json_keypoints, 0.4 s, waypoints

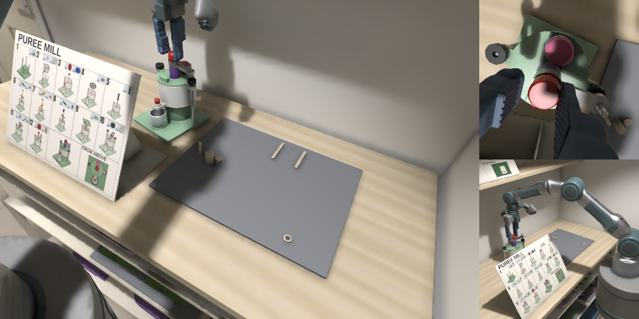R 683 233 216, 0 0 -100, 2 -100 0, 35. Base. Camera 113 -322 546, 64 36 -68, 54 -84 6
{"arm": {"points": [683.1, 233.0, 335.6, 683.0, 260.8, 215.7, 684.0, 205.4, 215.6]}, "base": [0.0, 0.0, 0.000]}

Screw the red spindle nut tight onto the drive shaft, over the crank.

{"arm": {"points": [685.7, 234.8, 335.1, 683.8, 254.0, 215.1, 688.1, 215.8, 215.1]}, "base": [0.1, -0.1, 0.000]}
